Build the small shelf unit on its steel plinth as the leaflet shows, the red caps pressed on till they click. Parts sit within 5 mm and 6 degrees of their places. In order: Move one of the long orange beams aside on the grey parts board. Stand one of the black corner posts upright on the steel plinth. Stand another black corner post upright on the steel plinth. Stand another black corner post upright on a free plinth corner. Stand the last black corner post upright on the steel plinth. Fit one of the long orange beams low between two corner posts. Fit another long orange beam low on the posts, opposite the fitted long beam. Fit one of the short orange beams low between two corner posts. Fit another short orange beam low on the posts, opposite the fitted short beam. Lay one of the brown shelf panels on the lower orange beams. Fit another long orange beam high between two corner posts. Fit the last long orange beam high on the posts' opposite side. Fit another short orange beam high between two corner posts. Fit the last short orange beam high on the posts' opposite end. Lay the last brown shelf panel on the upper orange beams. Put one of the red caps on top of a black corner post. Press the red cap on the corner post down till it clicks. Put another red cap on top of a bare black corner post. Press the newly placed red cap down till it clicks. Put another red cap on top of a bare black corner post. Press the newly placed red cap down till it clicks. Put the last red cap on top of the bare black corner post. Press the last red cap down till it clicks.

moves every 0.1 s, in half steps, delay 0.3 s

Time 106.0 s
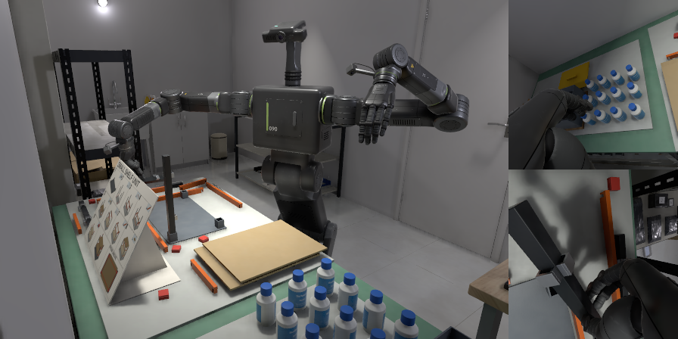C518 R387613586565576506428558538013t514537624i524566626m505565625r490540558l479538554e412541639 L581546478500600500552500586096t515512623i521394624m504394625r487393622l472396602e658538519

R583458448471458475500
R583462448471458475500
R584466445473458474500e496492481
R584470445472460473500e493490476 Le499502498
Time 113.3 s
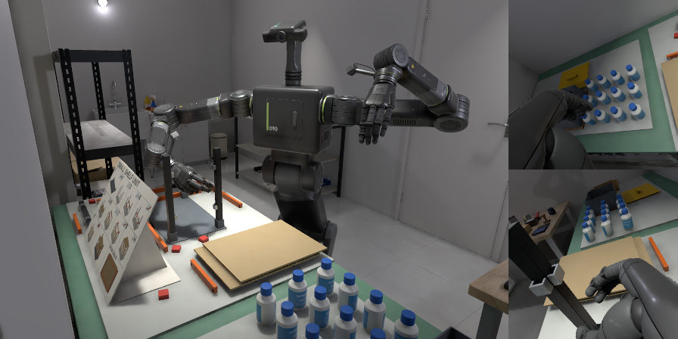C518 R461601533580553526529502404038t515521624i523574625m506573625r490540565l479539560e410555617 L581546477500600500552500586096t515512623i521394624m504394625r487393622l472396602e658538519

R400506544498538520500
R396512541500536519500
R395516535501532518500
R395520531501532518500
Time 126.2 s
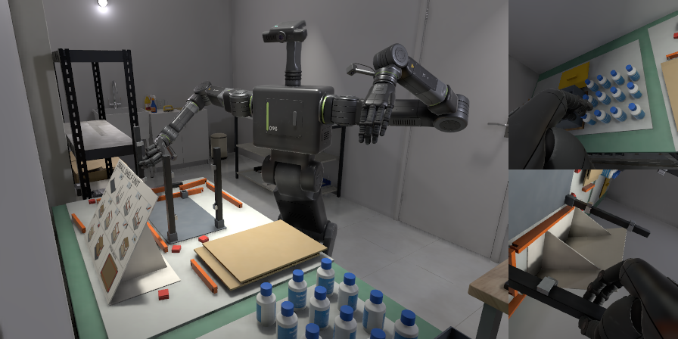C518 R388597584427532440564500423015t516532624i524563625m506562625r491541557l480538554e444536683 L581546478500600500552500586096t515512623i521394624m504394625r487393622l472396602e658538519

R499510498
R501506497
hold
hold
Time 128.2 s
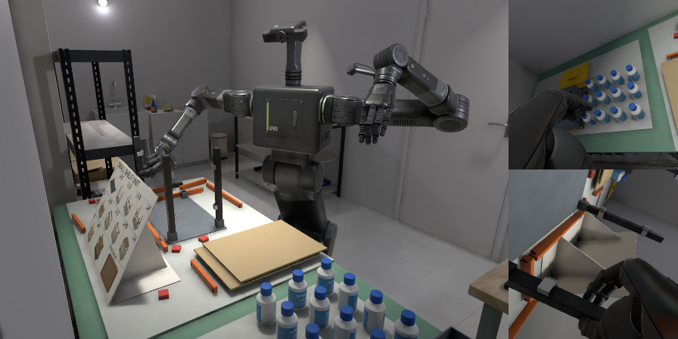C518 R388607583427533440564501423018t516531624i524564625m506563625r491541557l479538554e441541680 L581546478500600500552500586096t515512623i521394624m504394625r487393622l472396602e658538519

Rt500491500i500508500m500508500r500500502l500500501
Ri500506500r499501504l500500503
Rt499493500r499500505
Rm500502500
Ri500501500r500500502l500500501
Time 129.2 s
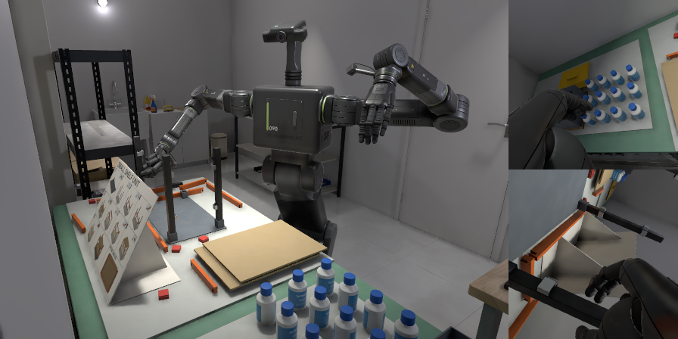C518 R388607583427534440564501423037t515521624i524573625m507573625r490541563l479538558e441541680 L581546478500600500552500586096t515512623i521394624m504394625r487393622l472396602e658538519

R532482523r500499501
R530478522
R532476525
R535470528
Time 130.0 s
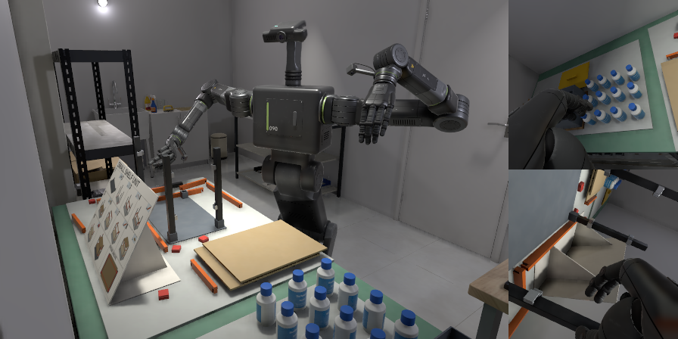C518 R400600593427534440564501423038t515520624i524573625m507573625r490540566l478539559e454533688 L581546478500600500552500586096t515512623i521394624m504394625r487393622l472396602e658538518

hold
hold
hold
B499501504
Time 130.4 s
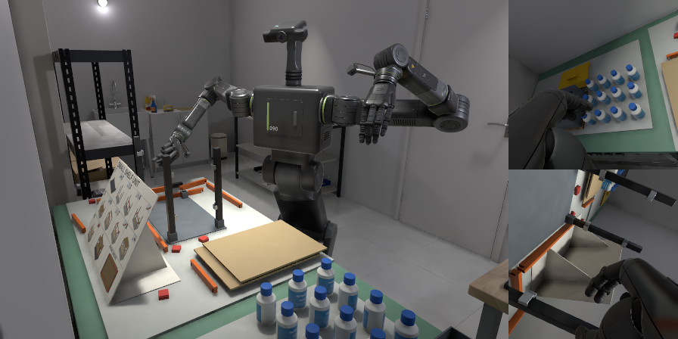C518 R402598594427534440564501423038t515520624i524573625m507573625r490540566l478539559e456531689 L581546478500600500552500586096t515512623i521394624m504394625r487393622l472396602e658538518

B498504515
B495508530
B493513546
B491516559
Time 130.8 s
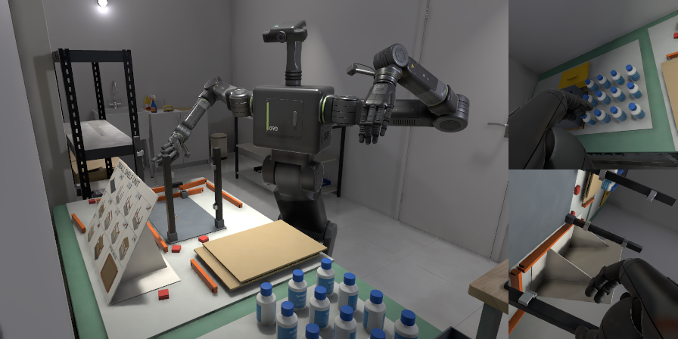C518 R402598594427534440564501423038t515520624i524573625m507573625r490540566l478539559e456531689 L581546478500600500551500586096t515512623i521394624m504394625r487393622l472396602e658538519

B489518568
B488520573
B488520574
B488519572
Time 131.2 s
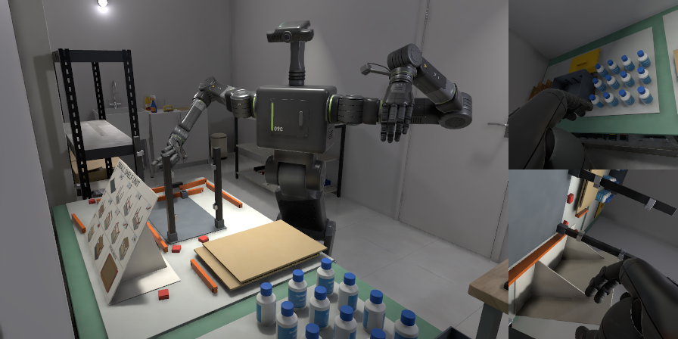C518 R407598578435534432573501431038t515520624i524573625m507573625r490540566l478539559e450531678 L599546484501600500541500591096t515512623i521394624m504394625r487393622l472396602e671538533

B489517564
B492514552
B494510538
B496506523
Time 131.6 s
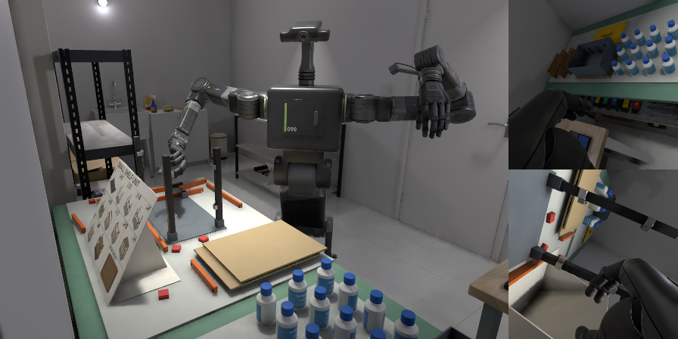C518 R422598551451534420585501448038t515520624i524573625m507573625r490540566l478539559e443531658 L630546499500600500521500598096t515512623i521394624m504394625r487393622l472396602e689538563

hold
hold
hold
hold
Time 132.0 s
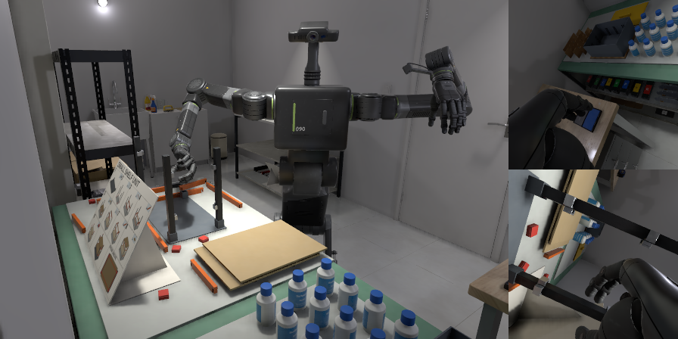C518 R433598538460534415591501458038t515520624i524573625m507573625r490540566l478539559e441531646 L645546510500600500510500600096t515512623i521394624m504394625r487393622l472396602e696538580

hold
hold
R498496527503482510500t500499500i500501500m500501500
R491496555509464518500
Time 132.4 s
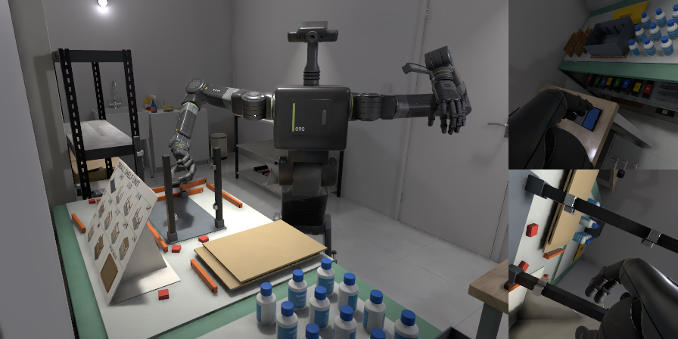C518 R433598537460534414591501458038t515520624i524573625m507573625r490540566l478539559e441531646 L645546510500600500509500600096t515512623i521394624m504394625r487393622l472396602e696538580

R486504574513454522500m500501500
R484512578515454521500
R480518580517454520500
R480520580518454522500
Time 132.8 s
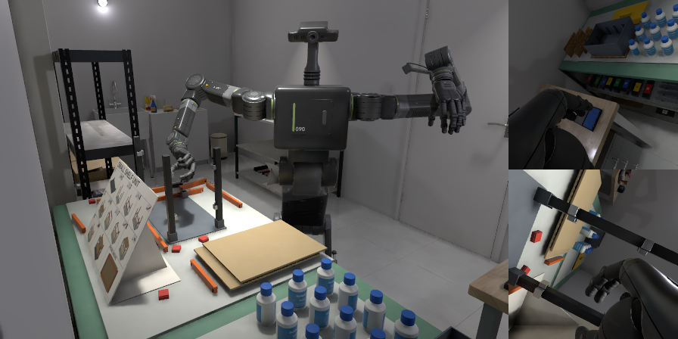C518 R432597543469533411595508469039t515520624i524574625m507574625r490540566l478539559e441524645 L645546510500600500509500600096t515512623i521394624m504394625r487393622l472396602e696538580

R479522578518454522500
R476522577520454521500
R475522575520456521500
R475522575521456523500
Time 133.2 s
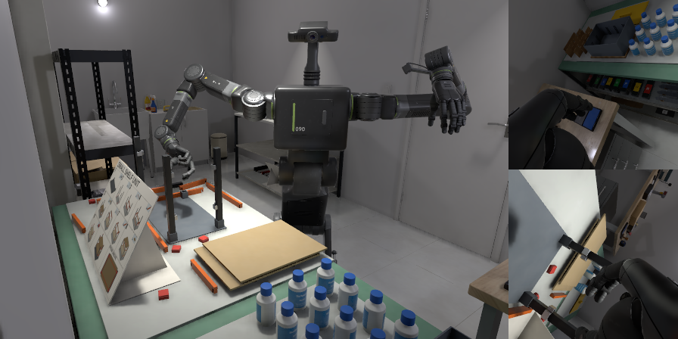C518 R430601559492540409597524502039t515520624i524574625m507574625r490540566l478539559e440515640 L645546510500600500509500600096t515512623i521394624m504394625r487393622l472396602e696538580

R474520574521456523500
R474520574521454520500 L501500497
R472520573521454520500
R473520572521454520500
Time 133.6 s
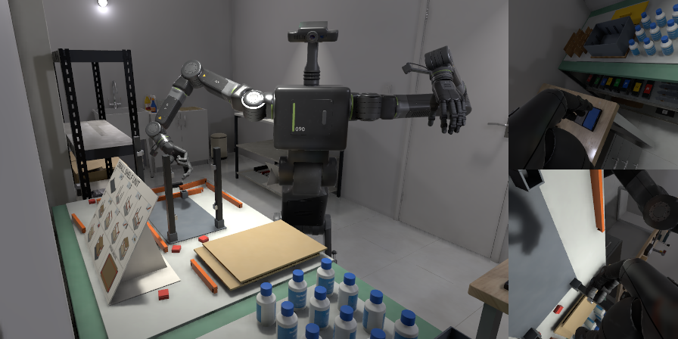C518 R426606575513552416587535535039t515520624i524574625m507574625r490540566l478539559e439511635 L645546510500600500509500600096t515512623i521394624m504394625r487393622l472396602e696538580

R472520570521456520500
R472520573521454520500
R472520570521456520500
R472520570523456519500
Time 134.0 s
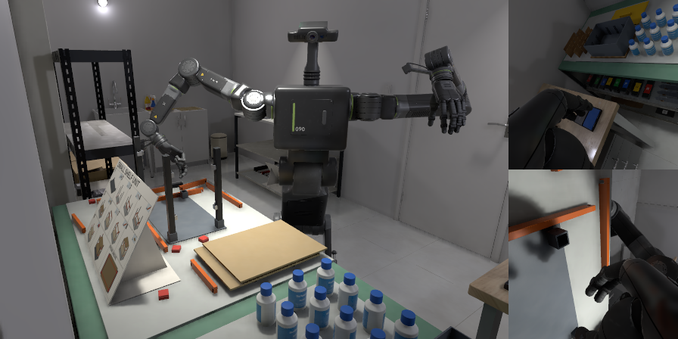C518 R421610591529566431565539565039t515520624i524574625m507574625r490540566l478539559e437509630 L645546510500600500509500600096t515512623i521394624m504394625r487393622l472396602e696538580

R471518569523454519500
R471518569523454519500
R471516569522454517500
R473516568522454517500e495496484
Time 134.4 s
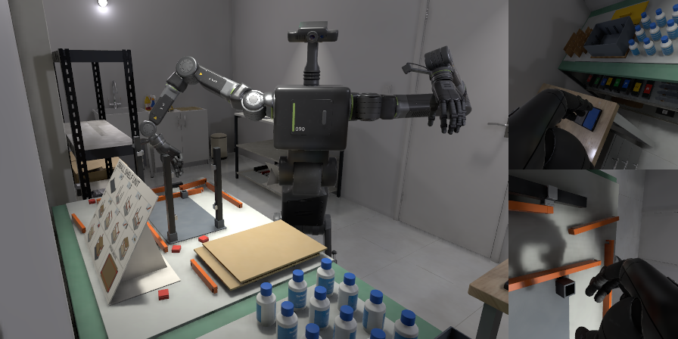C518 R416615607538579452537535586039t515520624i524574625m507574625r490540566l478539559e435507626 L645546510500600500509500600096t515512623i521394624m504394625r487393622l472396602e696538580

R473516568522454517500
R475518567521454515500
R475518567520454514500
R476520561520454514500
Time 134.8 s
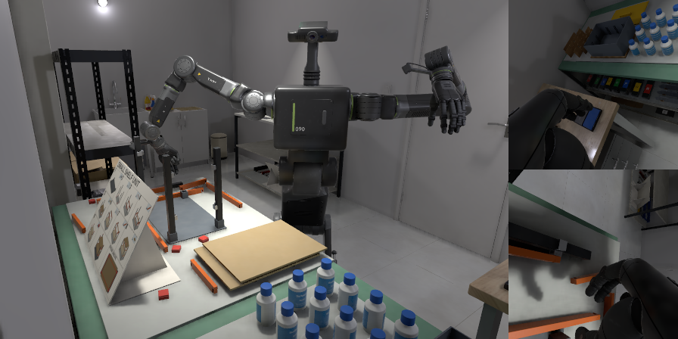C518 R410619620540588474507525597039t515520624i524574625m507574625r490540566l478539559e434506621 L645546510500600500509500600096t515512623i521394624m504394625r487393622l472396602e696538580

R479524555520452509500
R485528542516454504500
R493520523511470503500
R499508505
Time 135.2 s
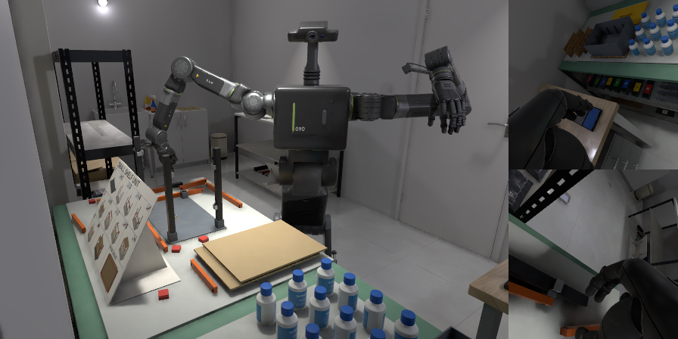C518 R405623635535594500473510596039t515520624i524574625m507574625r490540566l478539559e432506616 L645546510500600500509500600096t515512623i521394624m504394625r487393622l472396602e696538580

hold
hold
hold
R501516497
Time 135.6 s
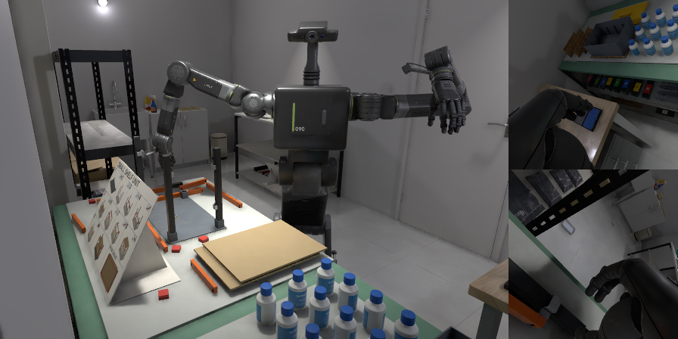C518 R402628644530594517449500586039t515520624i524574625m507574625r490540566l478539559e430509612 L645546510500600500509500600096t515512623i521394624m504394625r487393622l472396602e696538580

R499534498
R499546498
R499544498
R501542497
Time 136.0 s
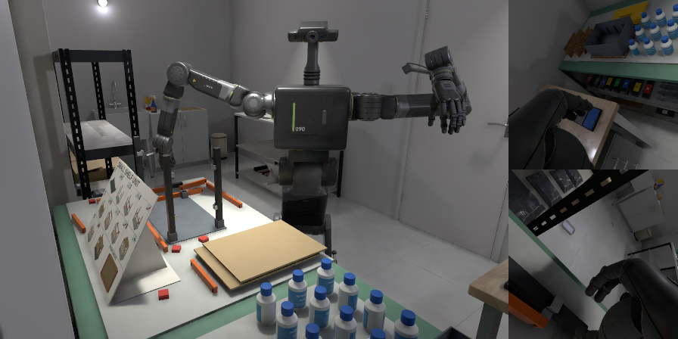C518 R402630643529594517449500586039t515520624i524574625m507574625r490540566l478539559e429510612 L645546510500600500509500600096t515512623i521394624m504394625r487393622l472396602e696538580

R500536500
R495522508
R487506517
R486500523i500502501
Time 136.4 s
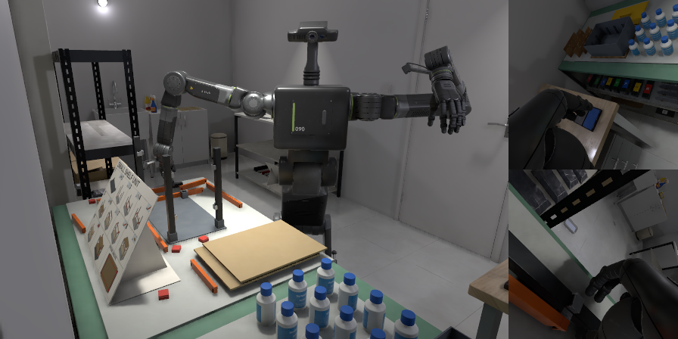C518 R401639643530594517449500586039t515520624i524574625m507574625r490540566l478539559e426519610 L645546510500600500509500600096t515512623i521394624m504394625r487393622l472396602e696538580

R485500525
R485500525i500503501
R486498523i501505501
R493496509
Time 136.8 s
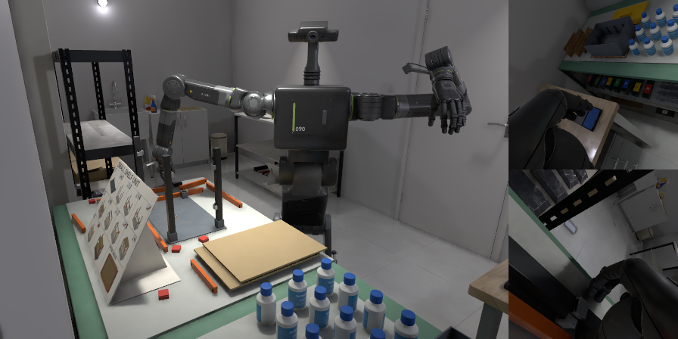C518 R399641647529594517449500586038t515519624i523571625m507574625r490540566l478539559e425522609 L645546510500600500509500600096t515512623i521394624m504394625r487393622l472396602e696538581

R502490496i501505501e503492510
R507468491
R501446490i500499500
R485436479500496500500
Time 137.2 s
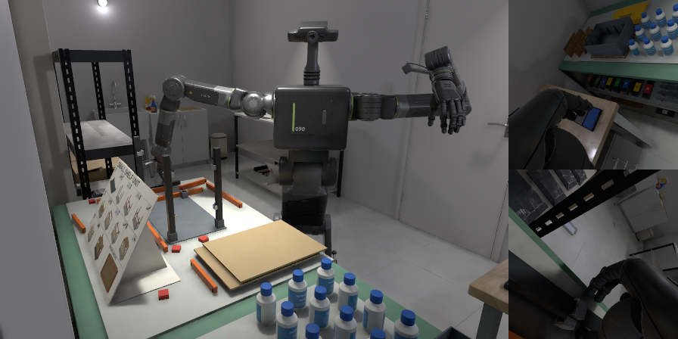C518 R397641651529594517449500586040t515519624i524575626m507574625r490540566l478539559e425523609 L645546510500600500509500600096t515512623i521394624m504394625r487393622l472396602e697538581

R467444464500490500500
R446460449500486500500
R433476440502482499500
R430486437500482500500
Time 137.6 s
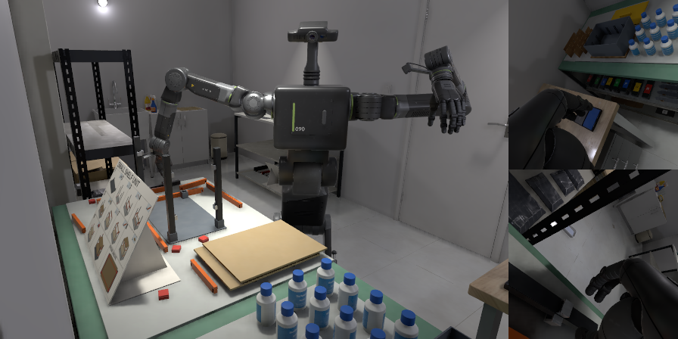C518 R395631648529594518448500585040t515519624i524575626m507574625r490540566l478539559e427516611 L645546510500600500509500600096t515512623i521394624m504394625r487393622l472396602e696538580

R435490443500484500500
R462494464500490500500
R486496485
R501498497
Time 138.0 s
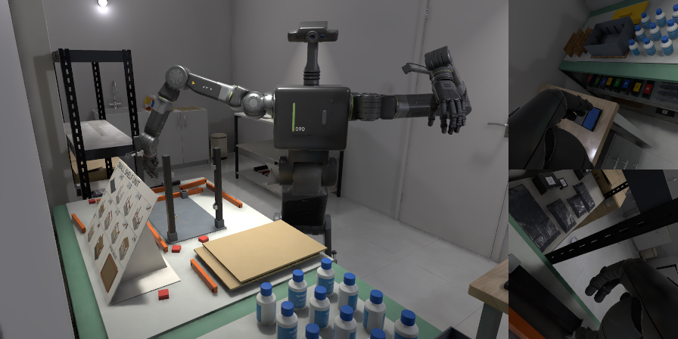C518 R382627636527594521438500578040t515519624i524575626m507574625r490540566l478539559e428514611 L645546510500600500509500600096t515512623i521394624m504394625r487393622l472396602e696538580

hold
hold
hold
R499534498500504500500t500501500i500498499
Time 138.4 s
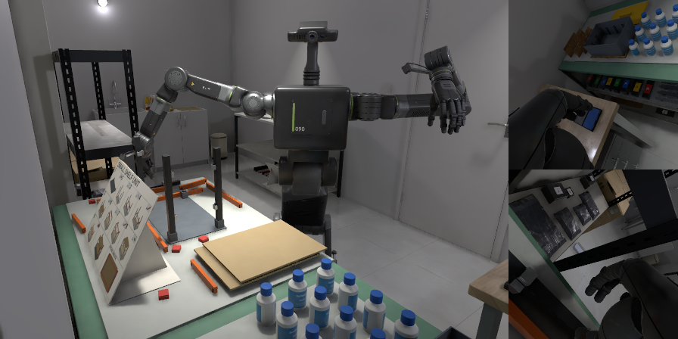C518 R379626633526594522436500576040t515519624i524575626m507574625r490540566l478539559e427516611 L645546510500600500509500600096t515512623i521394624m504394625r487393622l472396602e696538581

R500566500500508500500m500499500
R502574499500508500500i500499500
R500548500
R501530497
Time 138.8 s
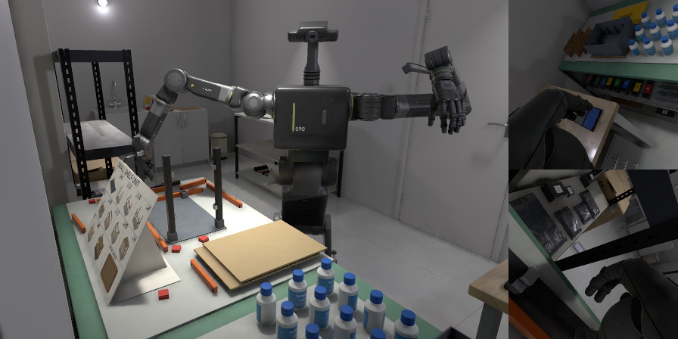C518 R378628634526594522436500577040t515519624i524574626m507574625r490540566l478539559e426518610 L645546510500600500509500600096t515512623i521394624m504394625r487393622l472396602e696538580

R502514499
R502504499
hold
hold
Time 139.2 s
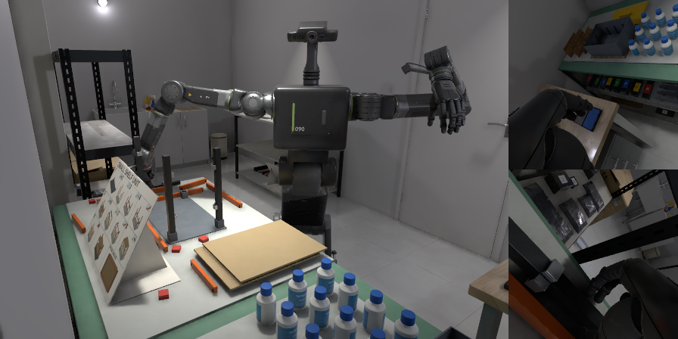C518 R378641634527594521439500579038t515520624i524573626m507573625r490540566l478539559e423528607 L644546510500600500509500600096t515512623i521394624m504394625r487393622l472396602e696538580

hold
Rt500504500i500494500m500495500
R503502498
Rt500504500i500494500m500495500
Rt500504500i500494500m500495500
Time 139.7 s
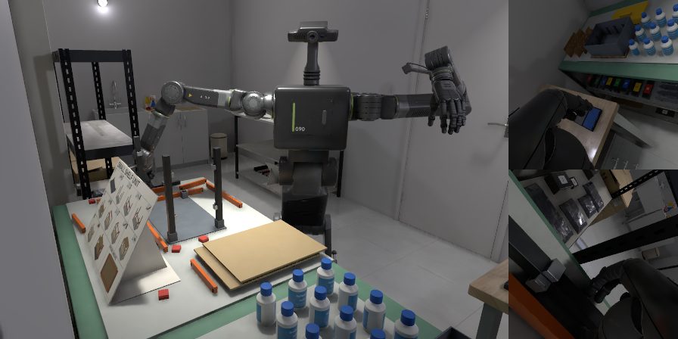C518 R378641634527594521439500579038t515520624i524573626m507573625r490540566l478539559e423529607 L645546510500600500509500600096t515512623i521394624m504394625r487393622l472396602e696538581

Rt500504500i500493500m500495500
Rt500504500i500493499m500495500
Rt500504500i500492499m500495500
Rt500504500i500493499m500495500
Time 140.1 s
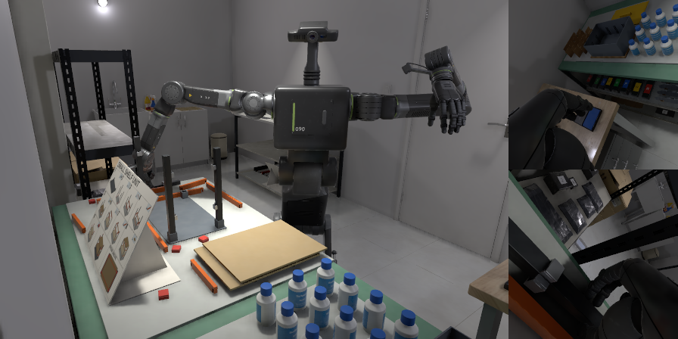C518 R378641634527594521439499579026t515525624i524568626m506566625r490540566l478539559e423529607 L645546510500600500509500600096t515512623i521394624m504394625r487393622l472396602e696538581

Rt500504500i500495500m500495500
Rt500504499i499498499m500498499
Rt501512496i499495498m499495497r500501498l501500498
Rt502519494i498492497m499492496r500500497
Rt502519494i498491497m499491496r500500497l501501497
